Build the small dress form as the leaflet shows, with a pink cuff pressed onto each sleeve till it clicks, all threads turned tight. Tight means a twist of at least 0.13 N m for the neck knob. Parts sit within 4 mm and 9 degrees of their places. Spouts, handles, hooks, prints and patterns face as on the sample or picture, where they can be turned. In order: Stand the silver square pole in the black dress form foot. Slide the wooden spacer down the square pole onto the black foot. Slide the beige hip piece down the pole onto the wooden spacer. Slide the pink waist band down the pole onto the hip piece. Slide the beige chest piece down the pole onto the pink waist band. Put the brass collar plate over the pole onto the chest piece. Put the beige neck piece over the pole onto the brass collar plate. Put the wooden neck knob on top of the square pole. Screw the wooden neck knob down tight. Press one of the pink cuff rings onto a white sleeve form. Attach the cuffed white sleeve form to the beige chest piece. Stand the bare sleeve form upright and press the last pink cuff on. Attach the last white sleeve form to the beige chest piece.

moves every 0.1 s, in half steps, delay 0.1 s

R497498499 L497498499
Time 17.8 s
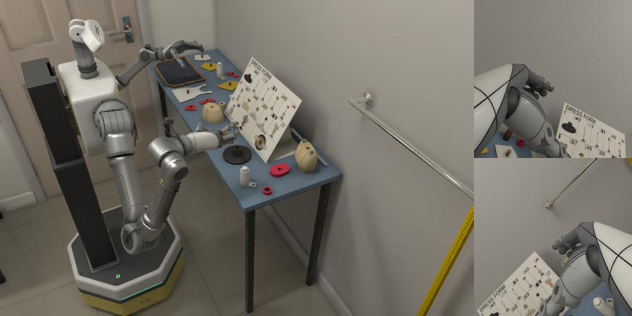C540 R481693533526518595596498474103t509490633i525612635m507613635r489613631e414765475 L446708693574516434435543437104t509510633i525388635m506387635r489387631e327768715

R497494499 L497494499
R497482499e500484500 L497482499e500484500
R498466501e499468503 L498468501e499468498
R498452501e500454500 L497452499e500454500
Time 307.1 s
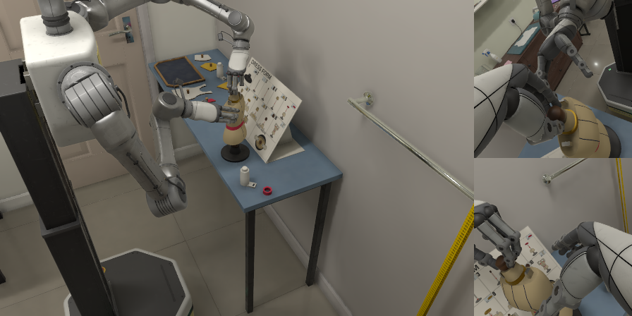C540 R483704573541550576588500452102t509492634i525610636m507611635r489611632e443713469 L495695594500600499517501599018t516467634i525432635m507433634r489454560e427613643

R499498498 Lt494461482m499515494
Lt494461482
Lt494461482
Lt494461482m500515493
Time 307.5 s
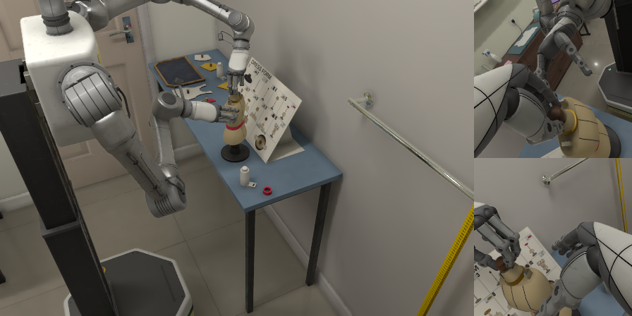C540 R483703573541550576588500452102t509492634i525610636m507611635r489611632e442713468 L495695594500600499517501599018t516467634i525432635m506433634r489454560e427613643

L499508498502502499500t494461482
L499508498502514499500t494461482
L499508498500530500500t494461482
L499508498501538502500t494461482
L499508498501538502500t494461482
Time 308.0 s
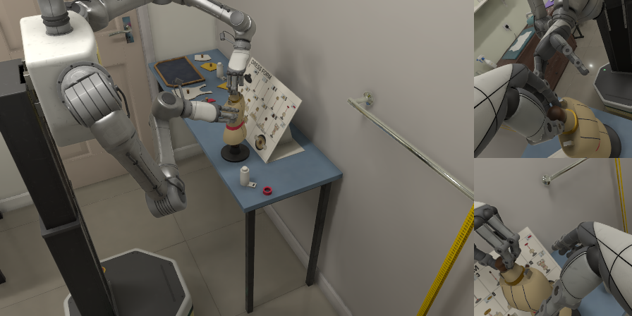C540 R482703573541550576588500452102t509492634i525610636m507611635r489611632e442713468 L495695594500600499527501596018t516467634i525432635m507433634r489454560e429615642

L498508497502538499500t494461482e532510472
L496508498502540499500t494461482
L496508498503540501500t494461482
L498508497501536502500t494460482
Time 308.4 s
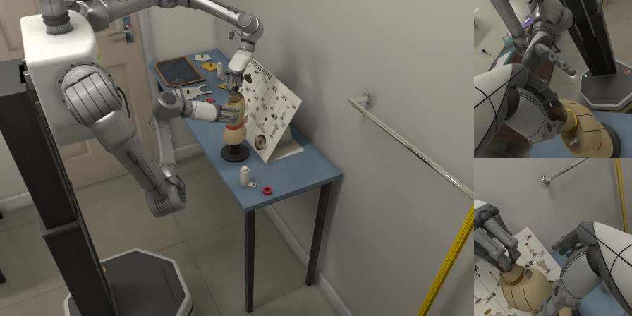C540 R483703573541550576588500452102t509492634i525610636m507611635r489611632e442713468 L495695594500600499553500585018t516467634i525432635m507433634r489454560e434616637

L499508498500522500500t494460482
Lt494460482
Lt494460482
Lt494460482
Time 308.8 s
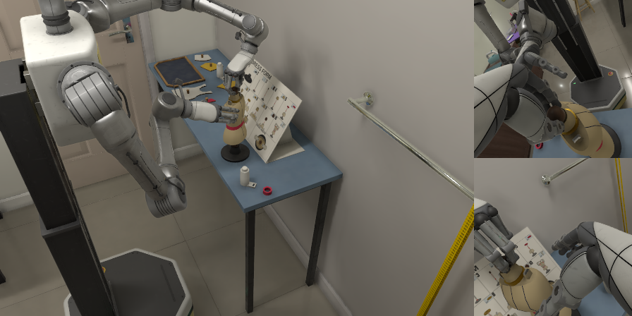C540 R483703573541550576588500452102t509492634i525610636m507611635r489611632e442713468 L495695594500600499566501575018t516467634i525432635m507433634r489454560e437618634

Lt494460482
L498508497503502501500t494460482
L498508497502508499500t494460482
L499508498500514500500t494460481
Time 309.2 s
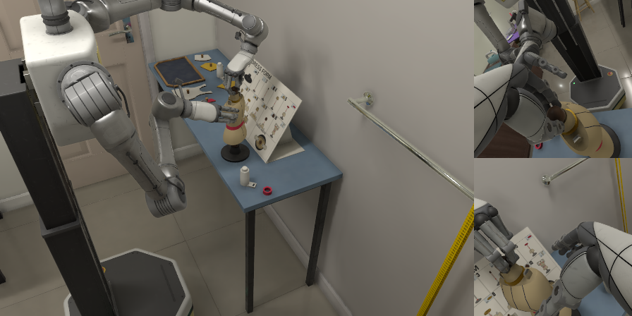C540 R483703573541550576588500452102t509492634i525610636m507611635r489611632e442713468 L495695594500600500566500575018t516467634i525432635m507433634r489454560e437618634

L499508498500518500500t494460481
L499508498500516500500t494460481
L496508498500510500500t494460481
Lt494460481
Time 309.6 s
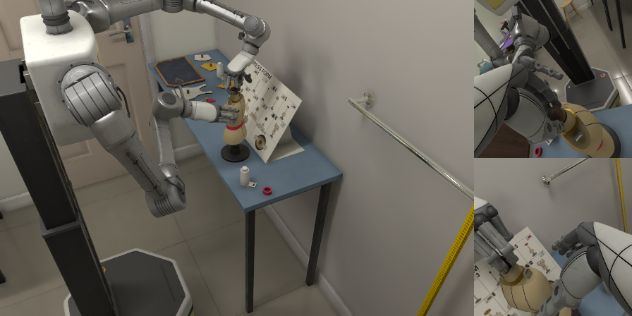C540 R483703573541550576588500452102t509492634i525610636m507611635r489611632e442713468 L495695594500600499574500567018t516467634i525432635m507433634r489454560e439618632

Lt494460481m499514494
Lt494460481
L499508498502502499500t494460482m500515494
L499508498502512499500t494460481e512500486
L499508498500524500500t494460481
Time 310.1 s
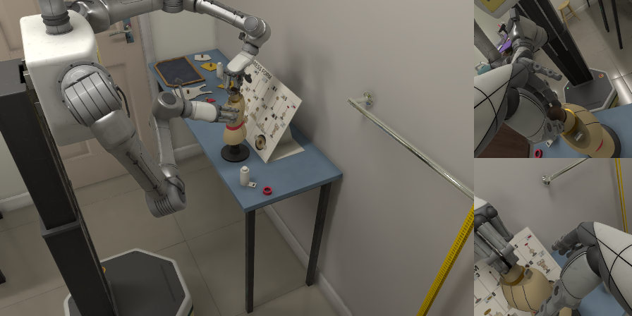C540 R483703573541550576588500452102t509492634i525610636m507611635r489611632e442713468 L495695594500600500575500566018t516467634i525432635m506433634r489454560e439618632

L499508498501528502500t494460482m499514494
L499508498501526502500t494461482
L496508498500518500500t494461482
Lt494461482m500515494
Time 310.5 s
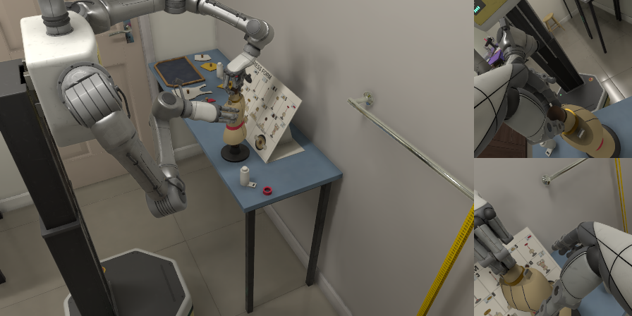C540 R483703573541550576588500452102t509492634i525610636m507611635r489611632e442714468 L495695594499600500585501552018t516467634i525432635m507433634r489454560e442618628

L496508500502502499500t494461482
L498508501t494461482
Lt494461482m499514494
Lt494461482i497523491
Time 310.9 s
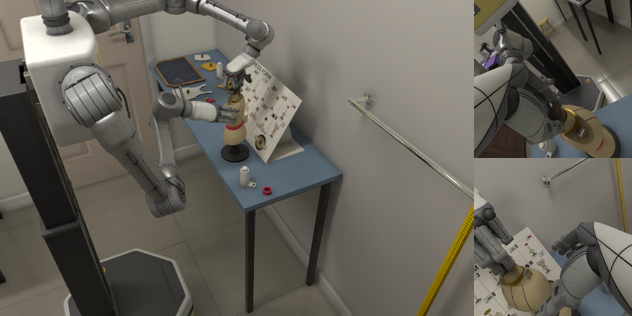C540 R483703573541550576588500452102t509492634i525610636m507611635r489611632e442714468 L495695593500600500587500549018t516467634i525432635m507433634r489454560e442618628

L497508499500502500500t494461482
L497508499500510500500t494461482m500515494
L497508499500520500500t493461482
L497508499500524500500t493461482m500514494
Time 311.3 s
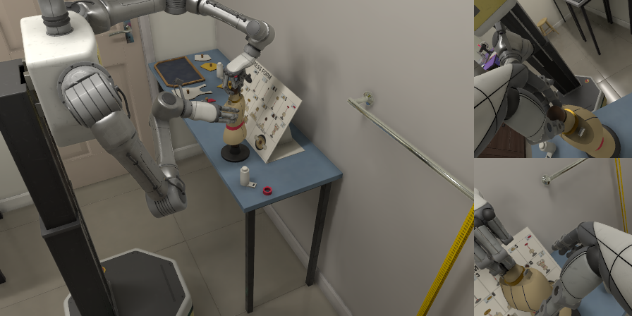C540 R483703573541550576588500452102t509492634i525610636m507611635r489611632e442714468 L495695593500600500588500547018t516467634i527432635m507433634r489454560e443618628

L499508498500522500500t493462483
L499508498502516499500t493462483
Lt493462483
Lt493462483
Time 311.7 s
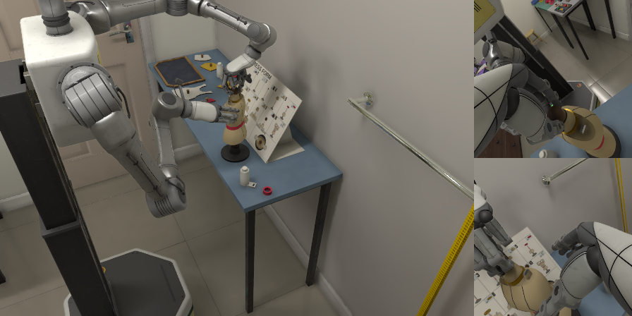C540 R483703573541550576588500452102t509492634i525610636m507611635r489611632e442714468 L495695593500600500594500534018t516467634i527432635m507433634r489454560e444619626

Lt493462483m499513494
Lt493462483
L497508499500498500500t493463483
L497508499500492500500t493462483m500514495e502500499
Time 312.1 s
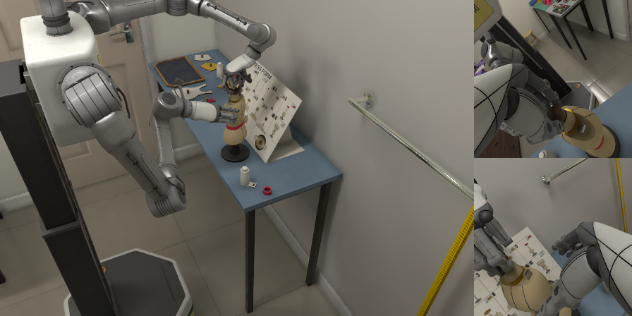C540 R483703573541550576588500452102t509492634i525610636m507611635r489611632e442714468 L495695593500600500594500533018t516467634i527432635m507433634r489454560e444619626

L498508501500484500500t493462482m500514494
L498508501500480500500t493462482
L497508499500480500500t493462482m499514494
L497508499500488500500t493462483
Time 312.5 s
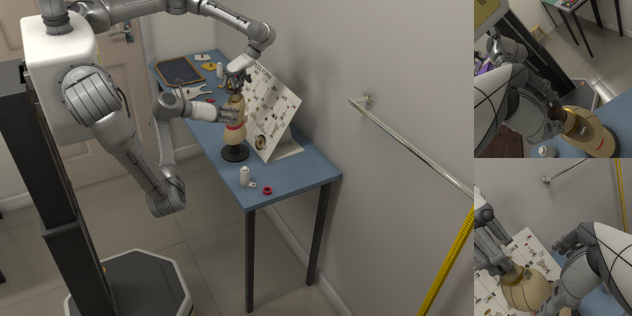C540 R483703573541550576588500452102t509492634i525610636m507611635r489611632e442713468 L495695593500600500591500542018t516467634i527432635m507433634r489454560e443618627

Lt493462483
L497508499500498500500t493462483
Lt493462483
L497506499t495471489i496517494m500510496
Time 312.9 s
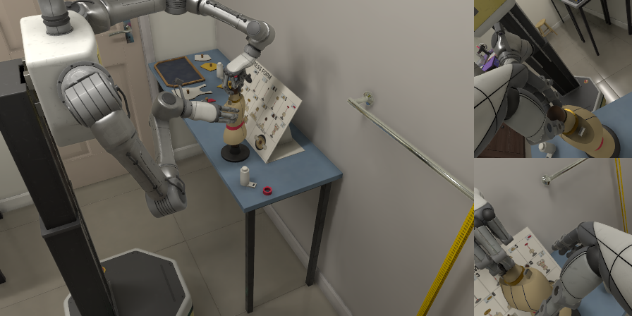C540 R483703573541550576588500452102t509492634i525610636m507611635r489611632e442713468 L495695594499600500588501547018t516467634i527433635m507433634r489454560e443618627

L497504499t497490497i498506498m500504499
L497500499t500501500i500499500m499500500
L496496498500496500500m500499500
L497494495500492500500i500499500
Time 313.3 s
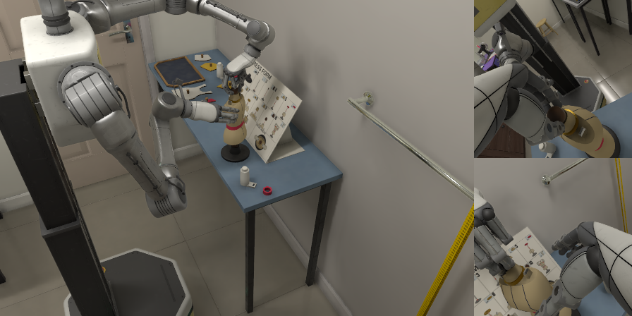C540 R483703573541550576588500452102t509492634i525610636m507611635r489611632e442713468 L495695594499600500588501547020t515469634i527432635m507433634r489454560e442618628

L496494498500486500500t500500499i500499500m500499500
L496494498502482499500t500502500i500498500m500497500
L496496498502480499500t500503500i500496500m500496500
L496498498500480500500i500497500
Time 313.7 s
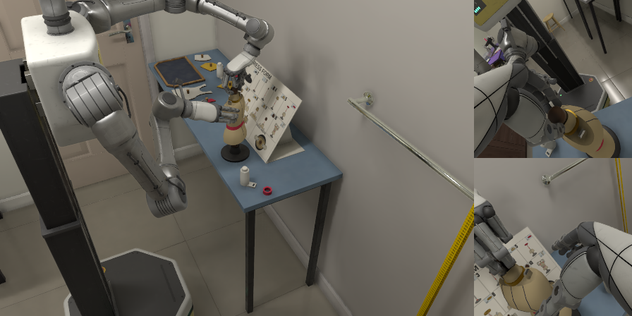C540 R483703573541550576588500452102t509492634i525610636m507611635r489611632e442713468 L495694593499600500583500555024t515470634i527429635m507430635r489454560e441618629

L499500498499478498500i499499500m500499500r500502504e493498509
L499500498499478498500r500503507
L497498499500480500500r500503507
L497496499498480501500t500499500r500501506
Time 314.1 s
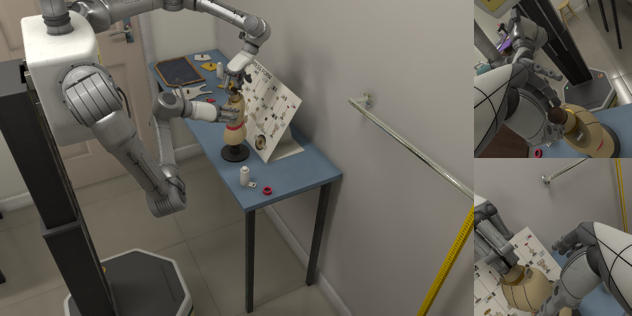C540 R483703573541550576588500452102t509492634i525610636m507611635r489611632e442713468 L495694593500600500572500569029t515473634i526427635m507427635r489456566e438617633

L499498498500480500500m500499500r500500504
L496500498500480500500
L496498498500478500500r500500502
L497498499500480500500r500500501
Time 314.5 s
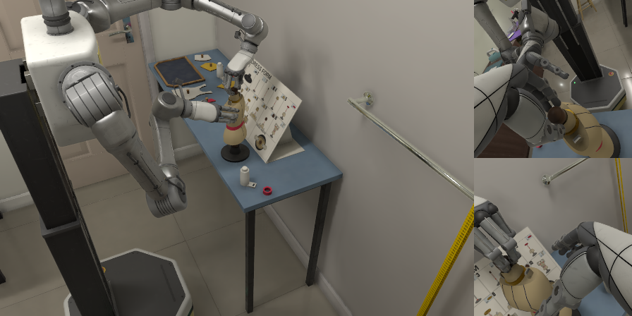C540 R483703573541550576588500452102t509492634i525610636m507611635r489611632e442713468 L495694593499600500563500578029t515472634i526427635m507427635r489457570e436617635

L499498498500484500500
L498498497499490498500e499498503
hold
L499498498500498500500
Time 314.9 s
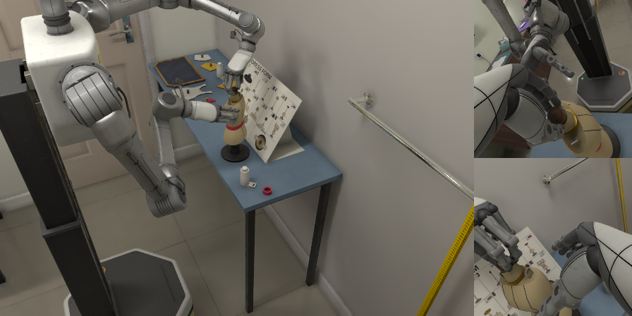C540 R483703573541550576588500452102t509492634i525610636m507611635r489611632e442714468 L495694594500600500553500585029t515472634i526427635m507426635r489457571e434616637

hold
hold
L498498497
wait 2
L499498494
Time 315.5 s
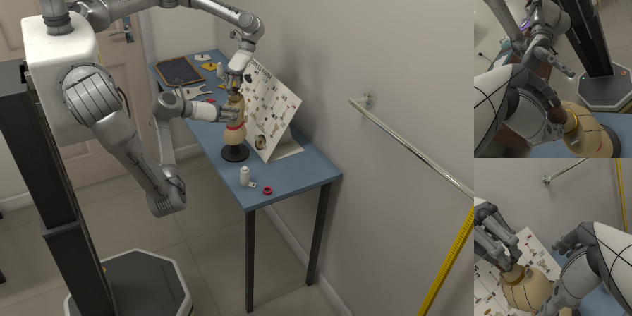C540 R483703573541550576588500452102t509492634i525610636m507611635r489611632e442714468 L495694593499600500553501585029t515472634i526427635m507426635r489457571e434616637

hold
hold
hold
Rt500502501i500502499
Rt503521504i501508497m500508499r499503499
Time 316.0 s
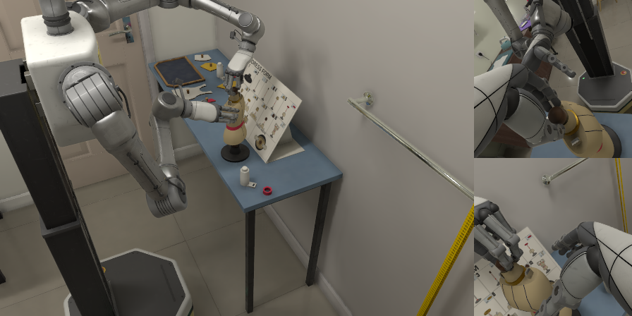C540 R483703573541550576588500452102t509492634i525610636m507611635r489611632e442714468 L495694593499600500553501585029t515472634i526427635m507426635r489457571e434616637

Rt510559501i503528486m499521497r498513496
Rt516590482i503537477m498537488r495531486
Rt518588464i503533475m498542478r494532484
Ri502519483r495524484
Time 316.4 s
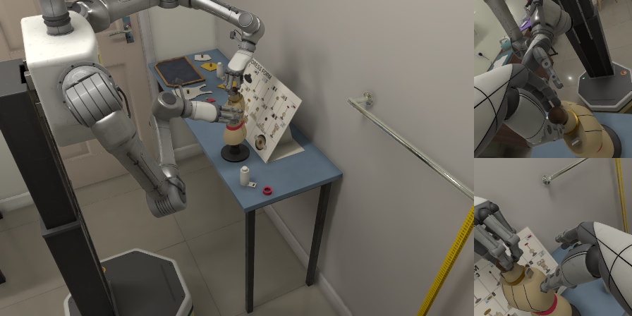C540 R483703573541550576588500452069t518549635i527635624m506634631r487627626e442714468 L495694593499600500553501585029t515472634i526427635m507426635r489457571e434616637

Ri501509491m500515487
Rt501504496i500503496m500502498r499509491
Rt499495502i494480516m499480515r499499501
Rt497481501i490445530m499428522r502455521
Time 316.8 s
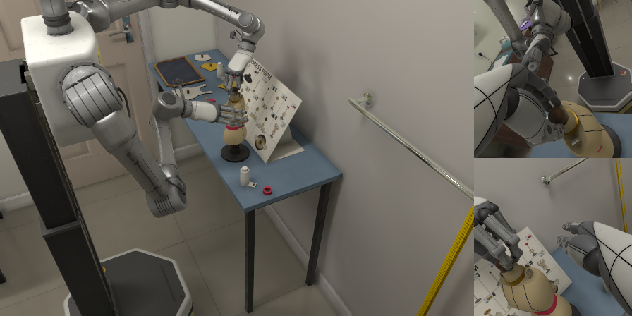C540 R483703573541550576588500452038t530603603i528652608m505664612r482652609e442714468 L495694593499600500553501585029t515472634i526427635m507426635r489457571e434616637

Rt495463492i491415525m501395487r506405506
Rt494453484i497427509m503414456r507403464
Ri500455499m503461453r505445445
Rt499486484i501481497r502485461
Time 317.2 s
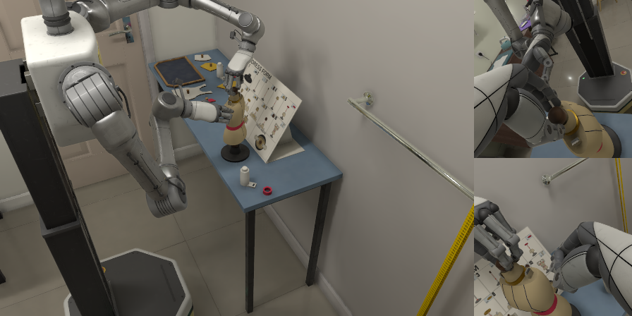C540 R483703573541550576588500452000t523563603i517576639m505555607r487558612e442714468 L495694593499600500553501585029t515472634i526427635m507426635r489457571e434616637

Rt500496496m500498492
Rt500497497i501494498m500500495r500499495
R500504496
R499514491496498500500
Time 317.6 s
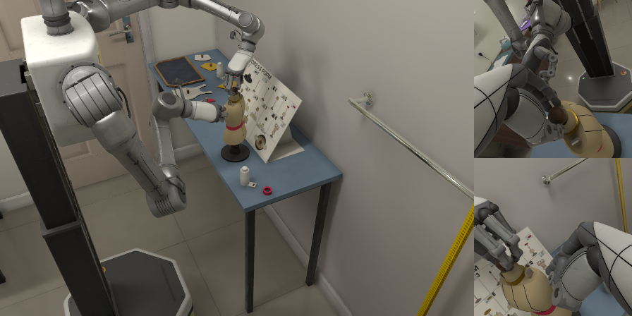C540 R483703573541550576588500452000t523549588i518556636m507547582r489543573e442714468 L495694593499600500553501585029t515472634i526427635m507426635r489457571e434616637

R499534482489494504500i500498500
R500556469482490509500i499500500e511498461
R503576461476486510500i500499500e516496449
R502588457472484512500i500501500e515494447
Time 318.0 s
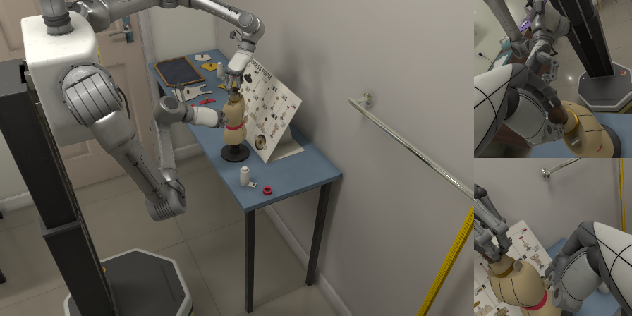C540 R483711570537557573590499456000t523548587i519551634m507547580r489543572e443714463 L495694593500600500553501585029t515472634i526427635m507426635r489457571e434616637

R505596462470486513500e513494455
R507602477475488513500e514494473
R511604498480490510500e513494495
R514600524485492506500e511496522
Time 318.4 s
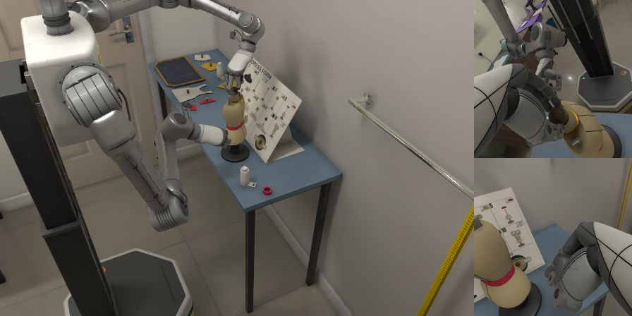C540 R484735562523575562594499466000t523548587i519552634m507547580r489543572e446713454 L495694593499600500553500585029t515472634i526427635m507426635r489457571e434616637

R517590541490496503500e507498543
R518580550497498502500e504500554
R516566546e504498554
R510548536e503496545
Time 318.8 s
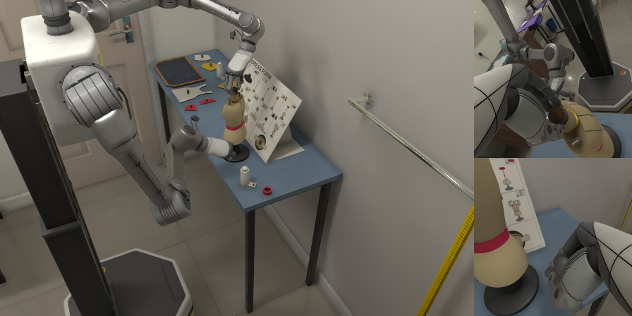C540 R487753570520579559595499469000t523548587i519552634m507547580r489543572e447712461 L495694593499600500553501585029t515472634i526427635m507426635r489457571e434616637

R507534528
R505530525
R505528520
R506522518
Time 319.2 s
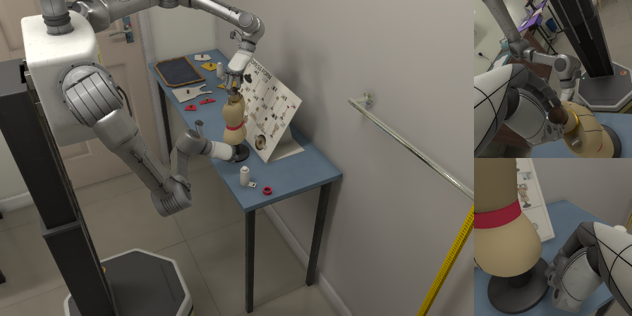C540 R489762577519579559595500469000t523548587i519552634m507547580r489543572e446712469 L495694593499600500553501585029t515472634i526427635m507426635r489457571e434616637

R505516513
hold
hold
R498498497
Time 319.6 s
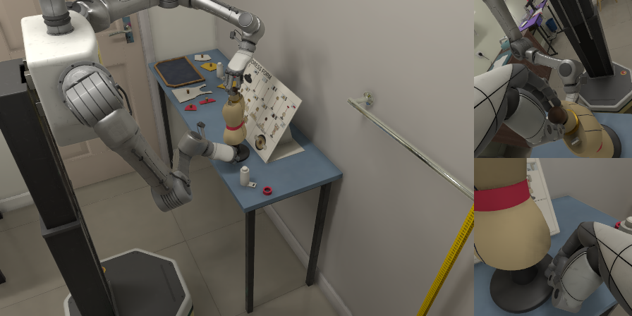C540 R490766580519578559595500469000t523548587i519552634m507547580r489543572e446712473 L495694593499600500553501585029t515472634i526427635m507426635r489457571e434616637

hold
R499500498
R499504498 L497498499502500499500
R499508498 Lt500498500i499503500m500502500
R499508498 Lt501495500i499504500m500506500
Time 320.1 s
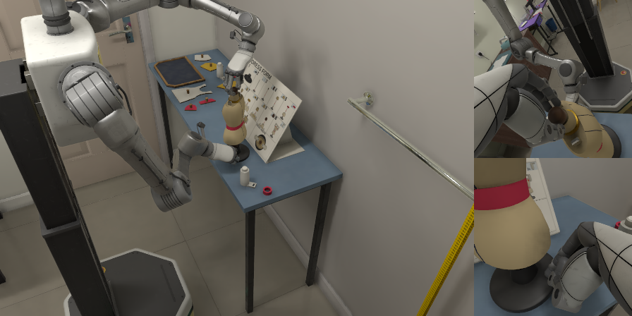C540 R490767580519578559595500469000t523548587i519552634m507547580r489543572e446712473 L495694593500600500553500585029t515472634i526427635m507426635r489457571e434616637

R496508498i499503501 Lt501492500i500505500m500509500
Lt500501500i501500500m500504500
Lt500495498i500503499m499501499
R499508498 Lt502478493i498510497m499508496r500499497
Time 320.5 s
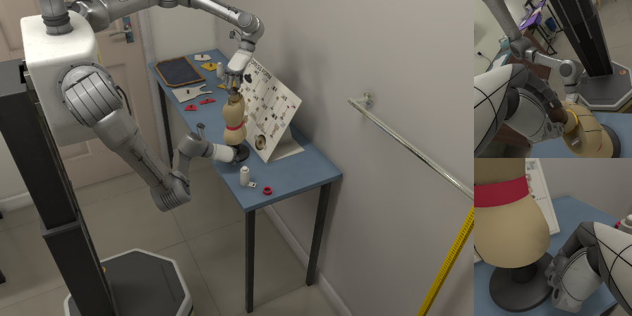C540 R490767580520578559595499469000t523548587i519552634m507547580r489543572e445712473 L495694593500600500553500585023t515470634i526430635m507432635r489457571e434615637

Lt504464485i497517494m499515493r500500497
Lt505461483i497520493m499517492r500500497
Ri499502501 Lt504462483i497521492m499518491r500500497
Lt504463483r500500497
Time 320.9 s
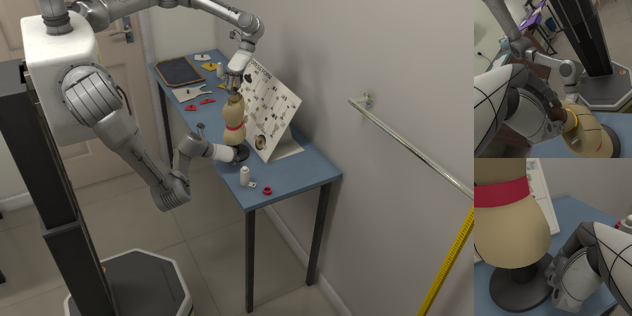C540 R490767580520578559595499469000t523548587i519551634m507547580r489543572e445712473 L495694593500600500553500585019t516466633i526431635m506432635r489457568e434616637

Ri500501500 Lt504463483r500500497
Ri500500499 L498496501t504463483i496521492r500499497
Ri500499499 Lt504463483r500499497
Ri500499500 Lt504463483r500499497
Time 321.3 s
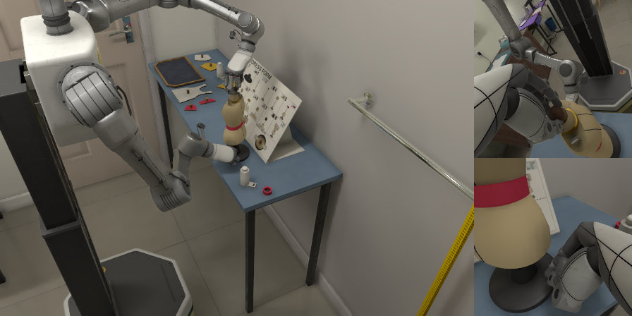C540 R491767580520578559595499469000t523548587i519551634m507547580r489543572e445712473 L495694593500600500553500585018t516466633i527431635m505432634r489456564e434616637

Lt504463483i496522492
Ri500499500 Lt503463483r500499498
Ri500496499 L499498498499502498500t503463483
Ri501495498 L499498498499510498500t503463483r500498499
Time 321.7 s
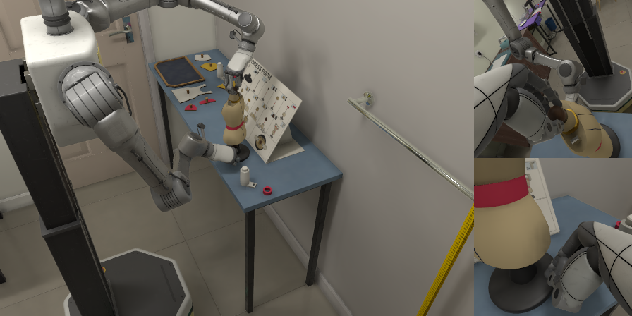C540 R491767580520578559595499469000t523548587i519550634m507547580r489543572e445712473 L495694593500600500553500585018t516466633i527431635m505433634r489455561e434615637

Ri501496498 L499498498500522500500t503463483
Ri500497499 L499498498500528500500t503463483
Ri500498499 L498498497500528500500t503463483
L496498498502528499500t503463483e522502478
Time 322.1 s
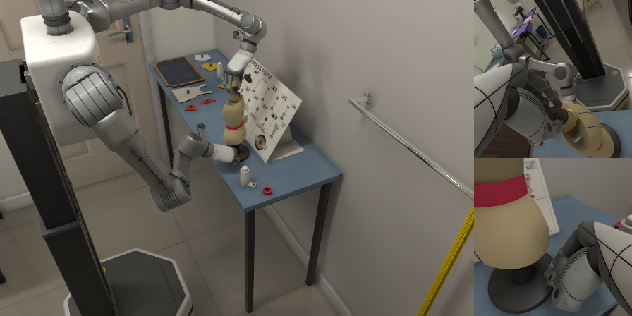C540 R491767580520578559595499469000t523548587i519549634m507547580r489543572e445712473 L495694593500600500563500577018t516466633i527431635m505433634r489453560e436617635

Ri500497498 L497498499502528499500t503463482m501517492
Ri500496498 L497498499501518502500t503464483
L499498498501508502500t503464483
R496504498498502501500i500498499 Lt503464483
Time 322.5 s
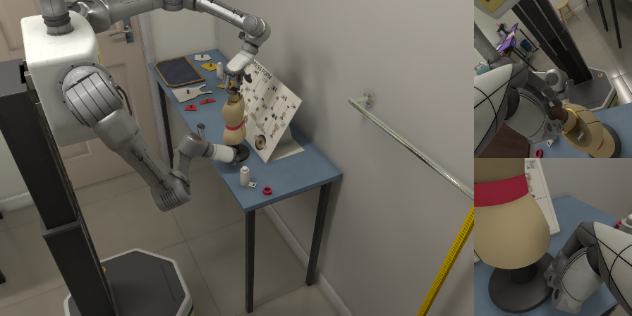C540 R491767580520578559595499469000t522547587i519547633m507547580r489543572e445712473 L495694593500600500576500565018t516466633i528431635m507432635r489453560e439617632

Ri500499499 Lt503464483
Ri499500500 L497498499t503464483
Ri499502500 Lt503464483i494522491
L499500498t503464483
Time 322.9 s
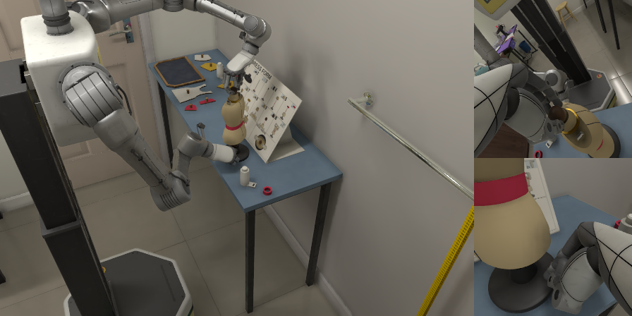C540 R490767580520579559595499469000t522546587i520546632m507547580r489543572e445712474 L495694593500600500576500565018t516466633i528431635m507432635r489453560e439617632

L499502498t503464483
Ri499504501 L499502498500512500500t503463483
Ri499505501 L498502497500524500500t503463483
Ri499505502 L498502497500530500500t502463483
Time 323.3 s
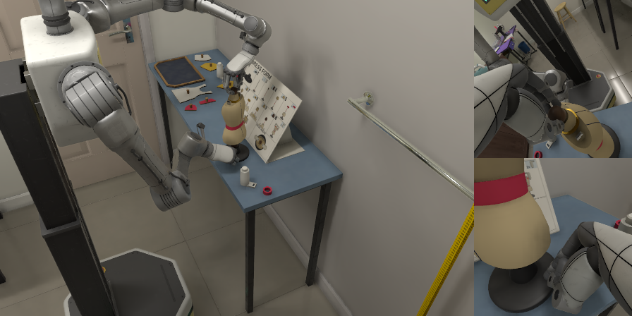C540 R490767580520579559595499469000t522546587i519547633m507547580r489543572e445712474 L495694593500600500580500560018t516466633i525430635m507432635r489453560e441618630

Ri499506502 L499500498500530500500t502464483e519500477
L499500498500520500500t502464483
Ri498507502 L499500498502510499500t502464483
L498500501t502464483
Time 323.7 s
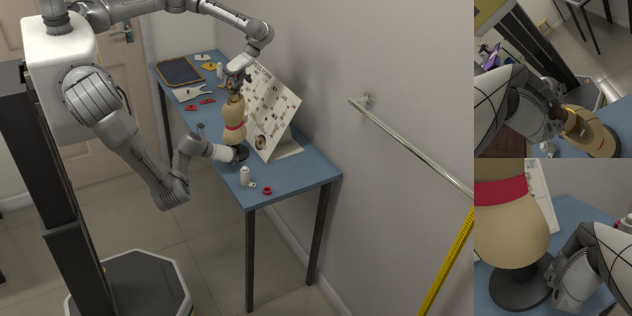C540 R490767580520579559595500469000t522547587i520546633m507547580r489543572e445712474 L495695593500600500588500547018t516466633i525430635m507433635r489453560e442617628

Ri498508503 Lt502464483
Ri498509503 Lt502464483
Ri498509503 Lt501464483
Ri498511503 L499500498500508500500t501464483
